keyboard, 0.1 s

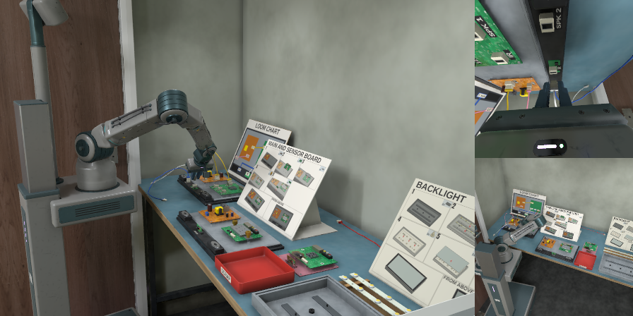R -189 534 1911, -27 74 62, -91 2 -42, 16. Base. Camera 1431, 0 23 97, 100 0 0

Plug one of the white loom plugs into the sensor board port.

> x16
